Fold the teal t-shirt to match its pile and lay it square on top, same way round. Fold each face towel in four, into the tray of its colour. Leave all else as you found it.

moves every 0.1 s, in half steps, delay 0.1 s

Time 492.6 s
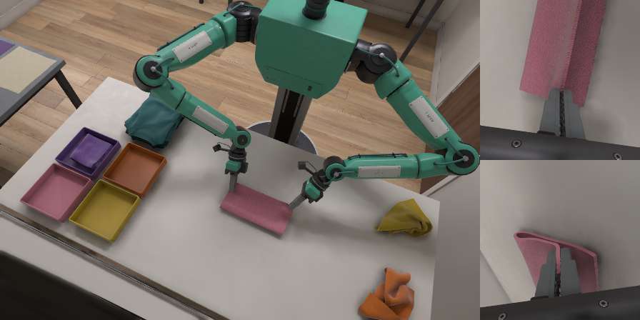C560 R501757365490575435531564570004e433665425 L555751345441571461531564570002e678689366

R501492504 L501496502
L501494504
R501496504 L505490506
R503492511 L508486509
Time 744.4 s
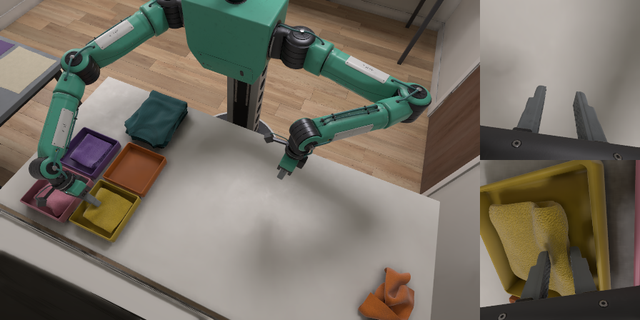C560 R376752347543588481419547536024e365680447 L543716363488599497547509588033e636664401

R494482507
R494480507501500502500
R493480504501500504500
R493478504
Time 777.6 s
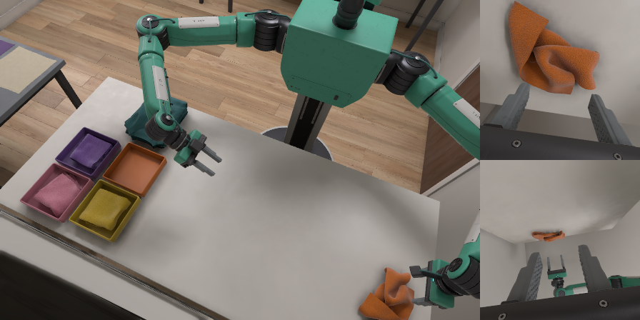C560 R488703361576558469537500593044e429661469 L638725274500600500541500591070e696667348

L466528500500482500500e472508483
R499498502 L459536498500478500500e468508482
L459534498500478500493
L459532498500478500500
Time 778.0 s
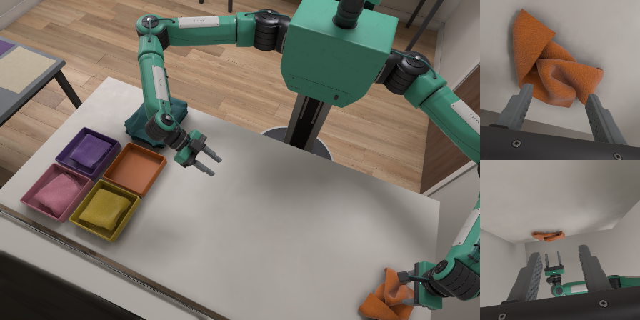C560 R488704361576558469537500593044e429661469 L630731273500600500527500596056e691669345

L461532499500478500493
L461532499500478500500
L461534499500478500493
L459534498500478500500
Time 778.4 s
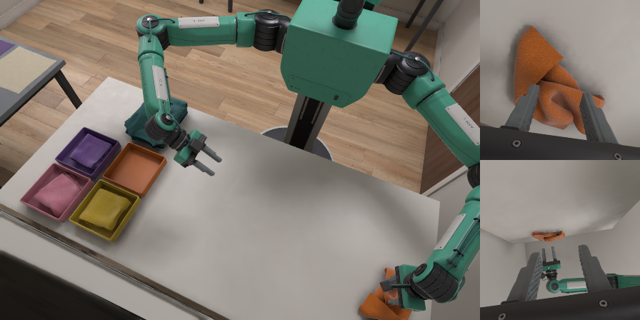C560 R488703361576558469537500593044e429661469 L621740272500600501509499600042e684673342

L461532499498480499493
L477528499498488499500
L493526502
L502524501
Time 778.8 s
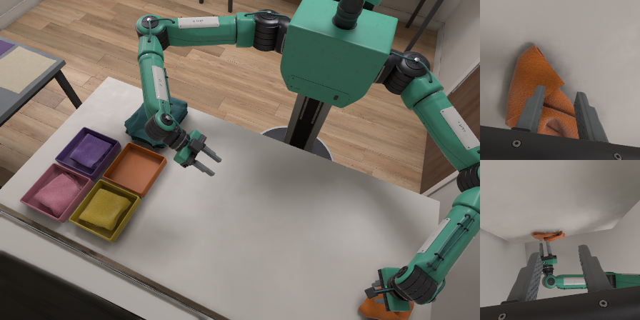C560 R488703361576558469537500593044e429661469 L616746272501600500502500600035e679676340

L501522502
L501512502
hold
hold
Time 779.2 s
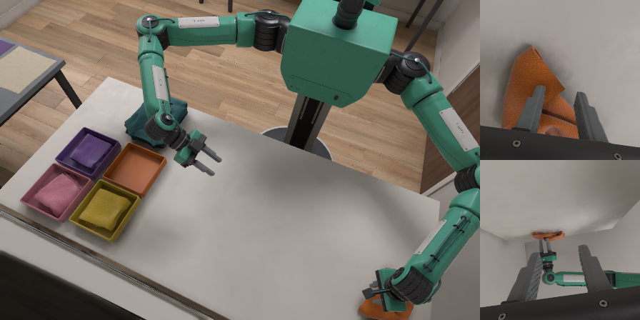C560 R488703361576558469537500593044e429661469 L617749272500600500502500600035e679677340

L499498502
hold
L499502502
L501510502502500501500
L502516501
L502516501502500501500
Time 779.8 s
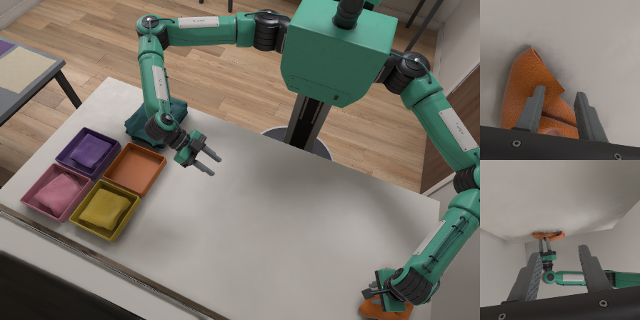C560 R488703361576558469537500593044e429661469 L616751272500600501502499600035e678678340

L501516502502500501500
L501516502502500501500
L501516502502500501500
L500516500502500499500e481506494
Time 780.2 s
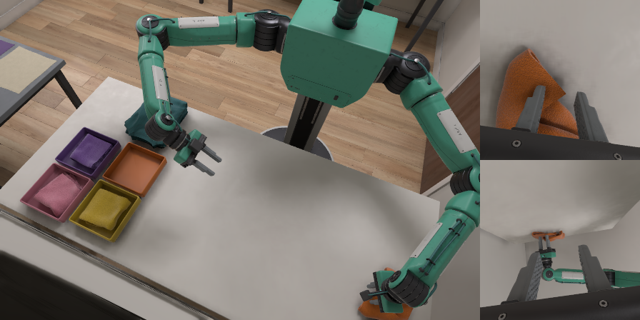C560 R488703361576558469537500593044e429661469 L617755272500600503502497600035e677680340

L500512500e483502495
L499504502e490498497
L501500502
hold
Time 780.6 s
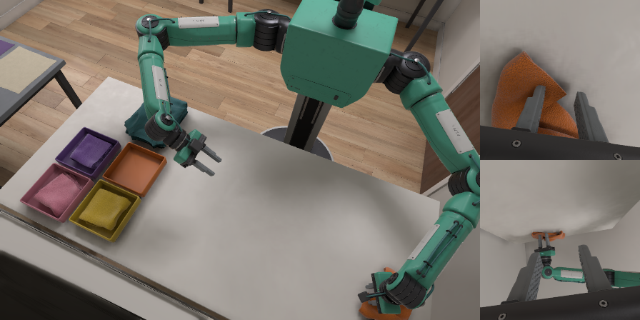C560 R488703361576558469537500593044e429661469 L617757272501600503502497600035e676680339

hold
L501504502485500502500
L501508502470500502500
L503506503466500500500
L500504500470500502500
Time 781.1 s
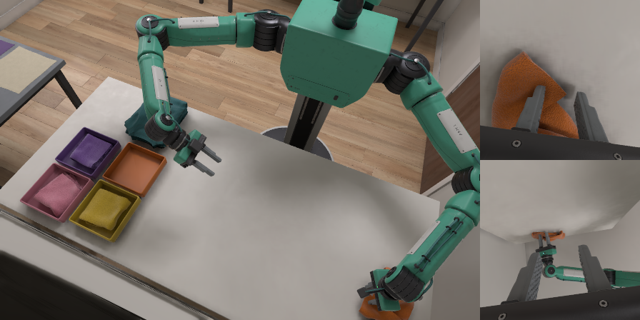C560 R488703361576558469537500593044e429661469 L617758272500599487502513599035e682680342

L501504498481500501500
L501500496492500500494
L499498496504500499500
L499496496515500500494
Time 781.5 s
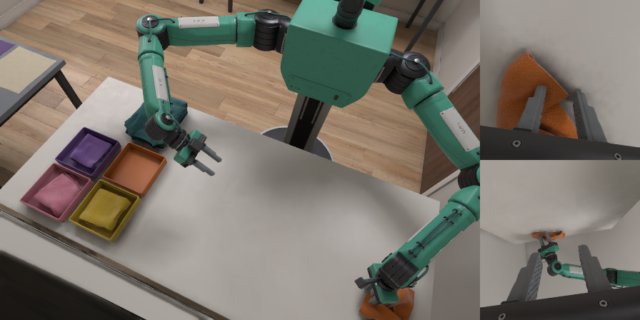C560 R488703361576558469537500593044e429661469 L617758271500598478502522598029e684680342

L502496494525500501500
L502496494529500500494
L500496494529500500500
L499496496525500499496
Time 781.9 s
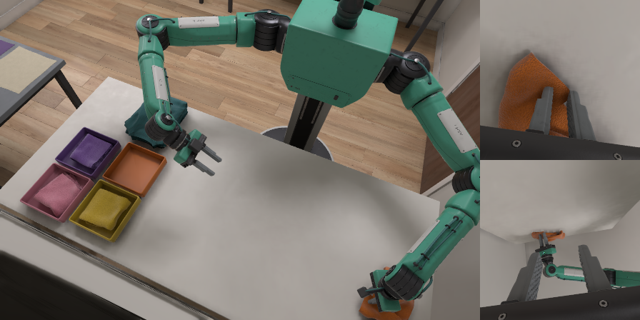C560 R488703361576558469537500593044e429661469 L617758269500600499502501600017e676681339

L500498494515500500500
L502498494
hold
L502500501
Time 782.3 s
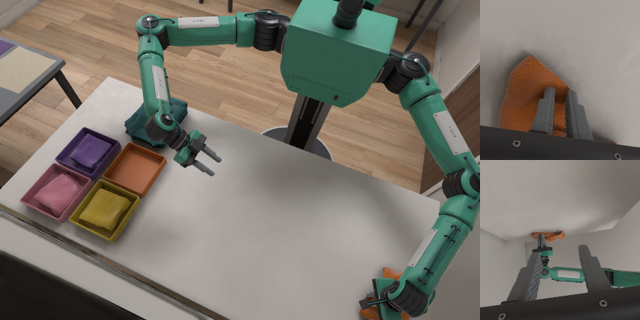C560 R488703361576558469537500593044e429661469 L616757268500600505502495600013e672681338

L502500501500500500496
hold
L500500500500500500497
hold
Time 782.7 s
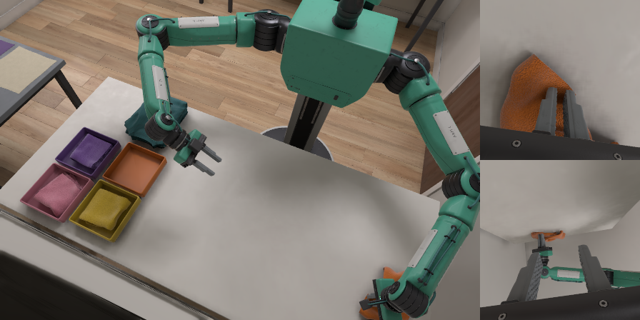C560 R488703361576558469537500593044e429661469 L616757268500600505502495600002e671681338

L501500502500500500497
hold
hold
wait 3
L501484502500500500510
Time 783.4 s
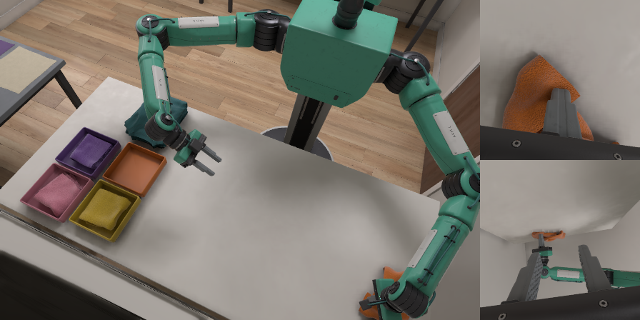C560 R488703361576558469537500593044e429661469 L616757268500600505502495600000e671681338

L501472502500500500514
L499464502
L499466502498500499505e501480498
L501474504487500500500
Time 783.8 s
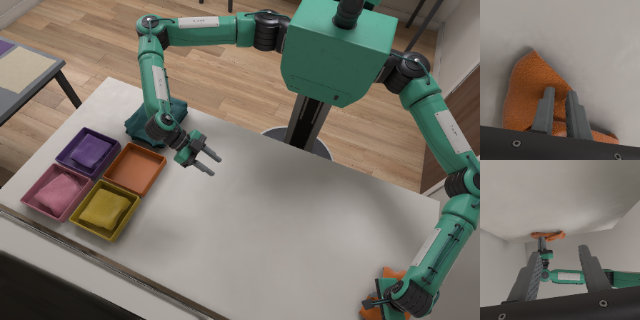C560 R488703361576558469537500593044e429661469 L616752268500600505502495600019e673678338

L502484509477500499505
L502490513471500500500
L500490513470500502505
L500490513470500502500
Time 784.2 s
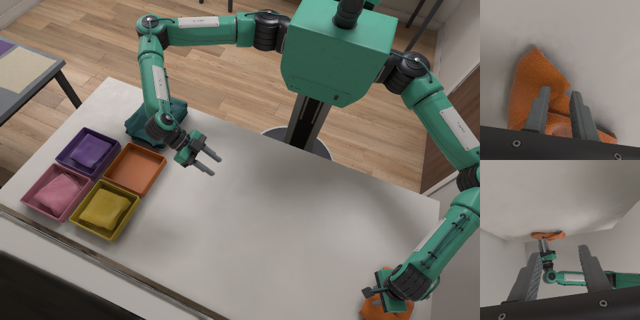C560 R488703361576558469537500593044e429661469 L617749270500599486502514599029e683676341

L500490513471500500505
L500490513471500500500
L501492511470500502500
L501500511470500502500
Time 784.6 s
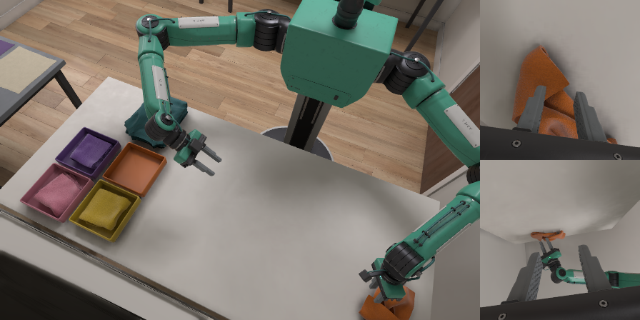C560 R488703361576558469537500593044e429661469 L617747272500593462502538593034e690675345

L501508511471500500500
L501512511473500500500
L499512510473500500500
L501512511472500502500
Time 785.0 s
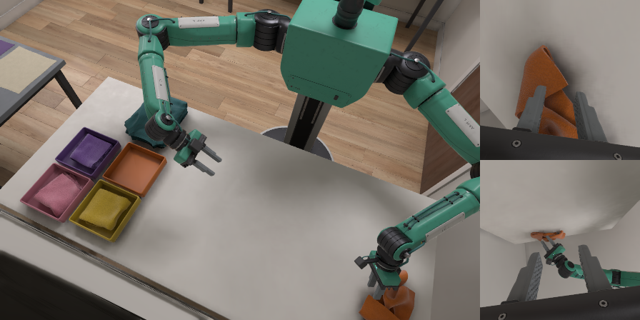C560 R488703361576558469537500593044e429661469 L616750274500583444502556583034e695678348

L501512511473500500500e507512506
L502506507483500501500
L499500504494500500500
hold
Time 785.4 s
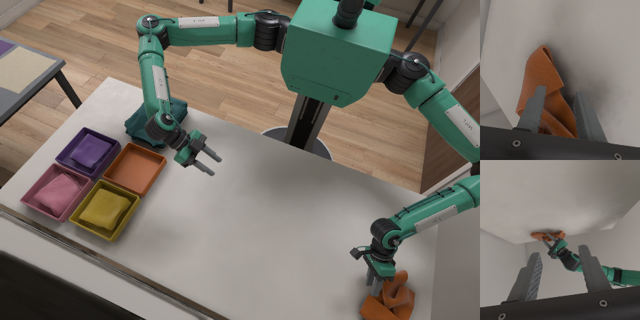C560 R488703361576558469537500593044e429661469 L617751275499577436501564577034e696679349

hold
L499504498
L498508493
L497510491
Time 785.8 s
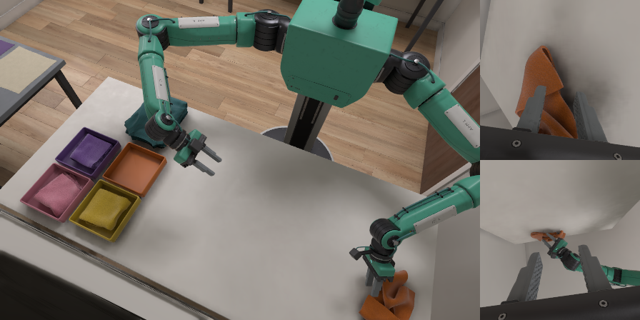C560 R488703361576558469537500593044e429661469 L616753274499577436501564577034e696680349

L498510491
L498510491
L498510491
L499504489
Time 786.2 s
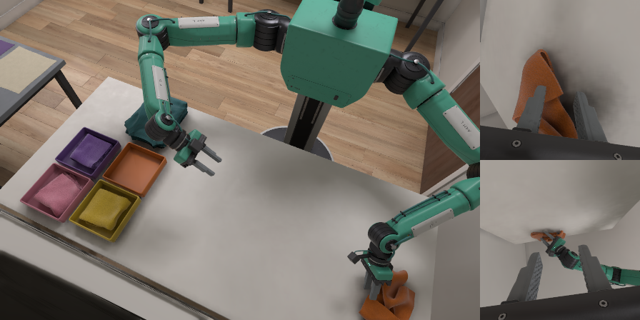C560 R488703361576558469537500593044e429661469 L616756272499577436501564577034e694681348

L499500489
L499498489
L501498490
L501498490
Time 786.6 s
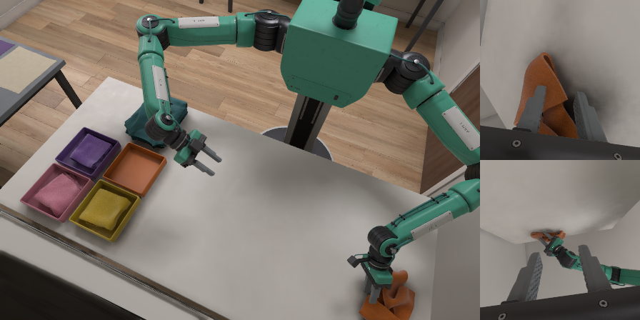C560 R488703361576558469537500593044e429661469 L615756269499577436501564577034e692681347

L502498488
L502498488
L501498490
hold
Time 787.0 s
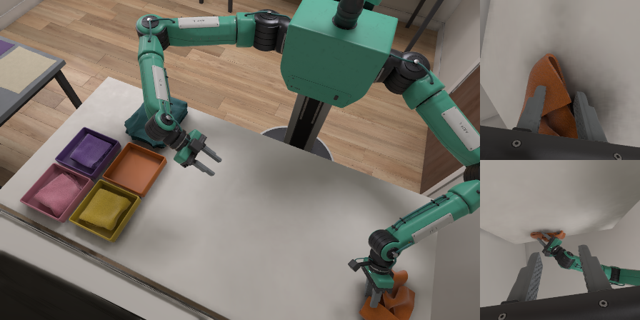C560 R488703361576558469537500593044e429661469 L615756267499577436501564577034e691682347

L501496498
hold
hold
hold
L501502504
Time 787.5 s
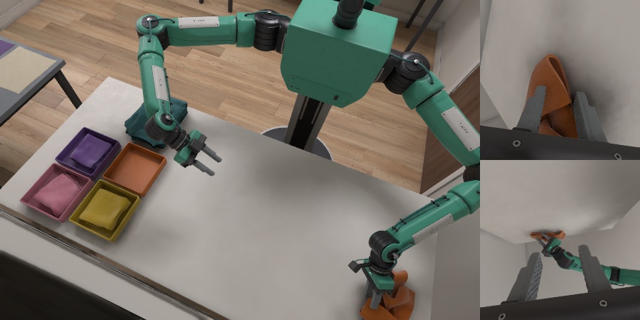C560 R488703361576558469537500593044e429661469 L615755266499577436501564577034e691681347

L500504506500500500494
L502504509
L502504507500500500494
L502504507
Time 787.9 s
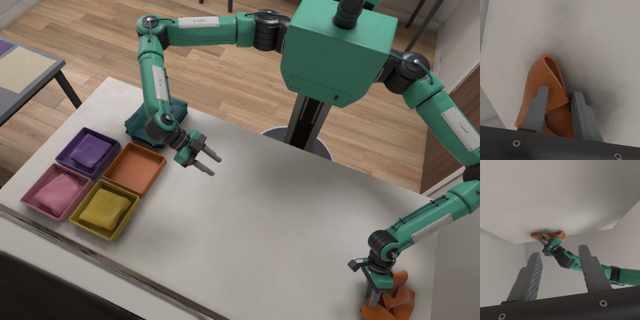C560 R488703361576558469537500593044e429661469 L615757267499577436501564577022e691682347

L500502506500500500495
L501502504
L501502504500500500495
L501500504
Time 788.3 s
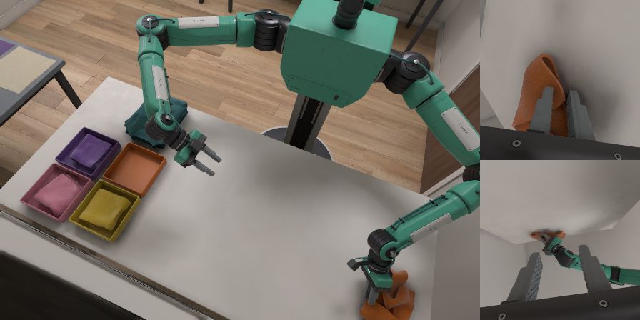C560 R488703361576558469537500593044e429661469 L615758268499577436501564577012e692682347

L500498506500500500496
L501498504
L501498502499500502497
hold
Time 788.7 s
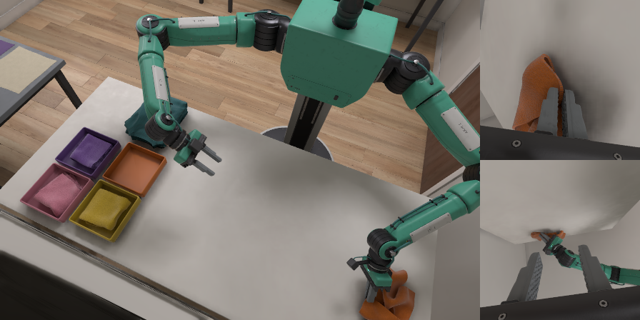C560 R488703361576558469537500593044e429661469 L615758269499577436501564577003e692682347

hold
hold
R504498501499500498500 L500490500502500499500
R508498500499500496500 L502480501506500500504
R511498499499500496500 L502474501510500501500
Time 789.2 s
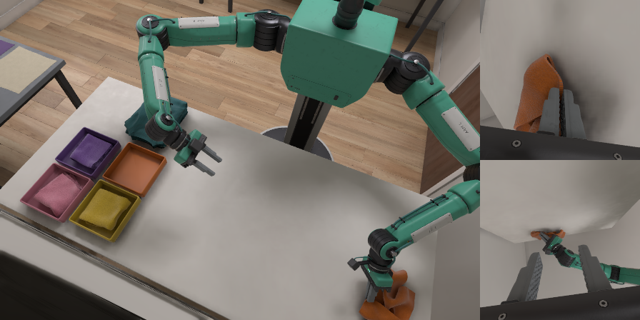C560 R489703361577556469537500593044e429661469 L616755268499579438501562579003e692681347

R511498499499500498500 L502474501510500501500
R511498499497500497500e500498492 L502476499509500498500e495496496
R511498499497500495500 L502476499509500498500e495482494
R510498501 L502476501510500501500
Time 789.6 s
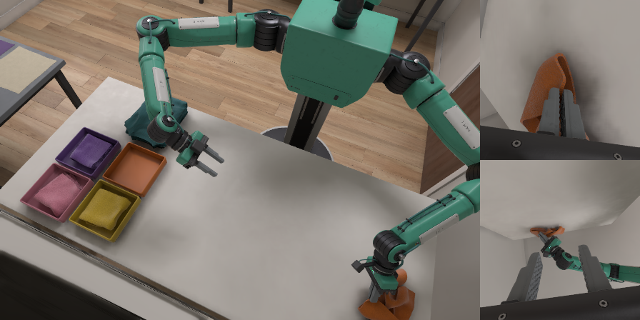C560 R491703360578554469537500593044e430661468 L616751268499582443501557582003e692679346

R510498501499500498500 L502472499510500501500
R510498501499500498500 L504468499513502500500
R510498501499500496500 L504460499515504498500
R508498500499500496500 L504456499517506499500
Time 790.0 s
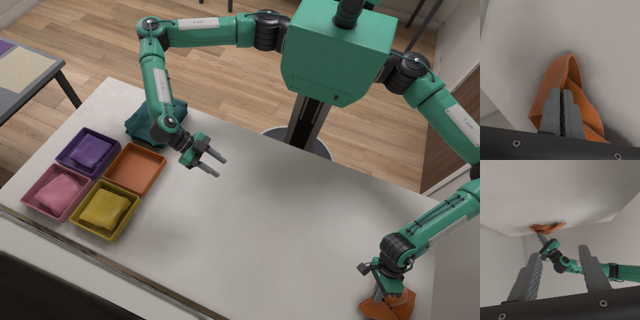C560 R493703360579552468537500593044e430662468 L616745268499587451503549587002e692675346

R508498500499500498500 L502456499517506499500
R508500500499500498500 L505456497517504499500
R508498500499500498500 L504456499517504499500
R508498500499500498500 L504454499517504499500
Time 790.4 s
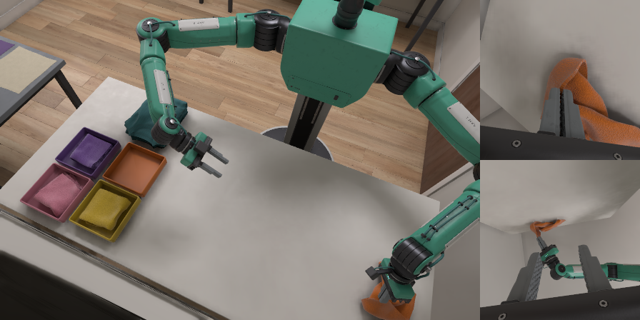C560 R494703359581550468537500593044e430663468 L617735267498593464507536593002e691671345

R508498500497500497500 L504456499517506499500
R508498500 L504456499517506499500
R506498500499500496500 L504454501517504499500e479476487
R506498500 L500454506513504498500
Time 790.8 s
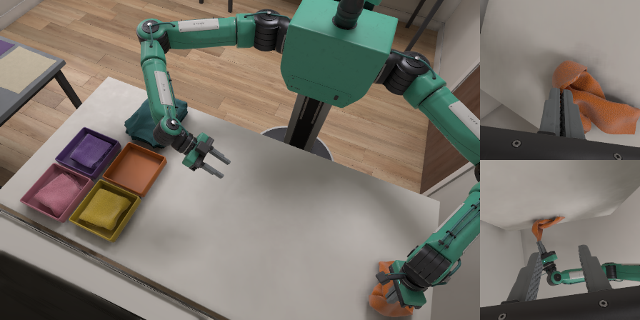C560 R496703359582548467537500593044e430664467 L618727267497597475510525596002e688667343

R506500500499500498500 L496452513509504498500
R506498502 L492450519507506498500
R506498502499500498500 L494450519507506498500
R506498502 L492450519509506498500
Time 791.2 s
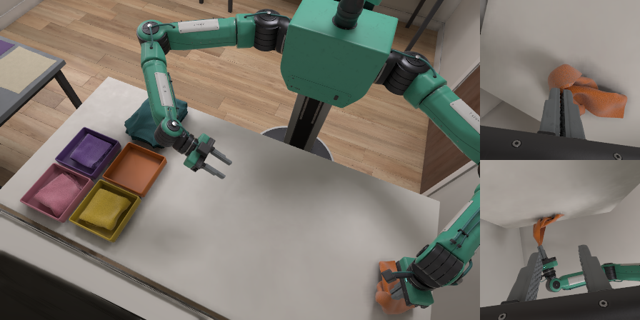C560 R497703359583546467537500593044e430664467 L617716270498598481514519597002e687663343

R506498500499500498500 L492452519509506498500
R506498500 L492450519509506498500
R506498502499500498500 L492450519506504500500
R508498502 L492452519506504500500
